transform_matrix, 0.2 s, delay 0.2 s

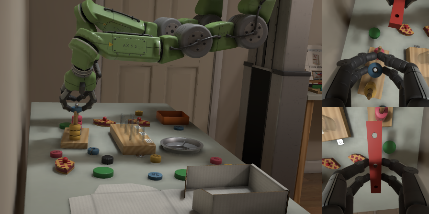R 553 -139 150, 0 -1 -100, 98 -17 0, 18, tips 18 -17 146, 18 17 146, -18 17 145, -18 -17 146. L 604 24 121, 2 -61 -79, -100 -3 0, 0, tips 18 10 142, 18 -4 140, -18 -21 146, -18 21 146. Base. Camera 778 1387 418, -31 -93 -21, -95 30 7
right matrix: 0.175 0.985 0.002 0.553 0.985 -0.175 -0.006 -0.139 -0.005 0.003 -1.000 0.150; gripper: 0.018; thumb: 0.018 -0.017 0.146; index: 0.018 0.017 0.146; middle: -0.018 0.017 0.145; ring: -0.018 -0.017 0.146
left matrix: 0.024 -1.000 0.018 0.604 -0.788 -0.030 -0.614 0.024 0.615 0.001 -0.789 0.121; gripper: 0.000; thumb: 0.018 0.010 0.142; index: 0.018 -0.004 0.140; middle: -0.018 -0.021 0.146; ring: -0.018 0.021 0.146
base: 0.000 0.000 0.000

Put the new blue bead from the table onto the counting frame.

right matrix: 0.175 0.985 0.002 0.553 0.985 -0.175 -0.007 -0.139 -0.006 0.003 -1.000 0.150; gripper: 0.003; thumb: 0.018 0.001 0.138; index: 0.018 -0.007 0.135; middle: -0.018 -0.006 0.135; ring: -0.018 0.007 0.135
left matrix: 0.024 -1.000 0.018 0.604 -0.788 -0.030 -0.614 0.024 0.615 0.001 -0.789 0.101; thumb: 0.019 0.009 0.141; index: 0.018 -0.003 0.140; middle: -0.018 0.000 0.138; ring: -0.018 0.000 0.138
